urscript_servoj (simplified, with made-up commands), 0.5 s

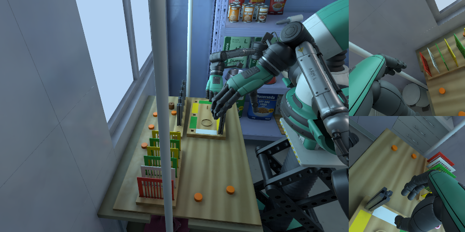R joints 60 75 -54 125 110 -68 -43, 362 -171 199, 0 2 -100, 6 100 2, 38, tips 15 20 124, 24 74 126, 6 73 125, -10 40 65, -21 39 59. L joints 114 65 -62 134 91 -110 75, 348 200 418, 0 0 -100, -98 -18 0, 96, tips 15 12 123, 21 -106 124, 4 -106 125, -13 -107 122, -28 -104 102. Torso joints 277. Base. Camera 454 707 754, 11 -80 -59, -99 -12 -1
right: servoj([1.0513, 1.3114, -0.9343, 2.1826, 1.9145, -1.1835, -0.7498])
right: rq_move(153)
right: set_thumb([0.015, 0.020, 0.124])
right: set_index([0.024, 0.074, 0.126])
right: set_middle([0.006, 0.073, 0.125])
right: set_ring([-0.010, 0.040, 0.065])
right: set_little([-0.021, 0.039, 0.059])
left: servoj([1.9940, 1.1420, -1.0752, 2.3349, 1.5810, -1.9151, 1.3034])
left: rq_move(0)
left: set_thumb([0.015, 0.012, 0.123])
left: set_index([0.021, -0.106, 0.124])
left: set_middle([0.004, -0.106, 0.125])
left: set_ring([-0.013, -0.107, 0.122])
left: set_little([-0.028, -0.104, 0.102])
set_torso([0.277])
set_base([0.000, 0.000, 0.0000])

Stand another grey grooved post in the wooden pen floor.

right: servoj([1.1841, 0.9816, -0.9896, 1.6132, 1.8772, -1.4199, -1.0466])
right: rq_move(154)
right: set_ring([-0.010, 0.040, 0.066])
left: servoj([1.9937, 1.1424, -1.0752, 2.3344, 1.5810, -1.9147, 1.3026])
set_base([0.000, 0.000, -0.0001])
